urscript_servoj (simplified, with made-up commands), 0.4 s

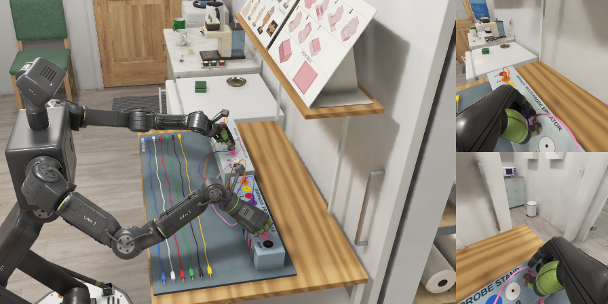R joints 58 32 -23 72 23 -74 72, 707 -356 128, 46 35 -82, 61 -79 0, 4, tips 15 34 124, 16 62 126, 6 44 68, -10 41 61, -22 41 55. L joints 74 10 -59 64 14 -96 122, 707 136 125, 55 -16 -82, -27 -96 0, 5, tips 15 -32 125, 15 -61 125, 7 -43 76, -10 -41 65, -22 -39 59. Torso joints 416. Base. Camera 342 -1471 1148, 18 82 -54, 98 -20 2
right: servoj([1.0133, 0.5563, -0.3949, 1.2594, 0.4045, -1.2995, 1.2482])
right: rq_move(243)
right: set_thumb([0.015, 0.034, 0.124])
right: set_index([0.016, 0.062, 0.126])
right: set_middle([0.006, 0.044, 0.068])
right: set_ring([-0.010, 0.041, 0.061])
right: set_little([-0.022, 0.041, 0.055])
left: servoj([1.2992, 0.1816, -1.0297, 1.1257, 0.2447, -1.6728, 2.1267])
left: rq_move(241)
left: set_thumb([0.015, -0.032, 0.125])
left: set_index([0.015, -0.061, 0.125])
left: set_middle([0.007, -0.043, 0.076])
left: set_ring([-0.010, -0.041, 0.065])
left: set_little([-0.022, -0.039, 0.059])
set_torso([0.416])
set_base([0.000, 0.000, 0.0000])

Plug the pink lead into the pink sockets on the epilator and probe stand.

right: servoj([1.0128, 0.5570, -0.3942, 1.2612, 0.4058, -1.3015, 1.2481])
right: rq_move(247)
right: set_thumb([0.015, 0.035, 0.124])
right: set_index([0.016, 0.058, 0.126])
right: set_middle([0.007, 0.044, 0.073])
right: set_ring([-0.010, 0.040, 0.066])
right: set_little([-0.021, 0.039, 0.059])
left: servoj([1.3001, 0.1807, -1.0282, 1.1268, 0.2452, -1.6752, 2.1251])
left: rq_move(249)
left: set_thumb([0.015, -0.036, 0.124])
left: set_index([0.016, -0.059, 0.125])
left: set_middle([0.007, -0.043, 0.075])
left: set_ring([-0.010, -0.040, 0.066])
left: set_little([-0.021, -0.039, 0.059])
set_base([0.000, 0.000, -0.0003])
